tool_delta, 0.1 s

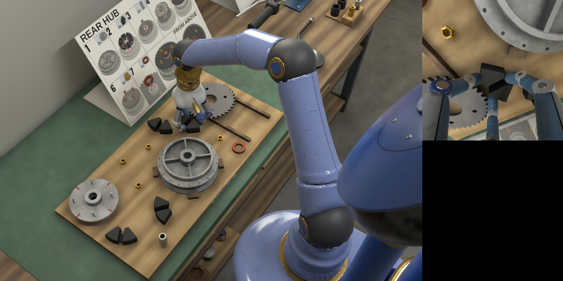R -54 1116 899, 0 100 0, -99 0 14, 41, tips 0 -27 147, 26 15 147, -24 14 146. Camera 1157, 0 80 60, 100 0 0

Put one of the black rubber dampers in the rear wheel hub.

R500500498500500500484t500505499i493495498m505497499
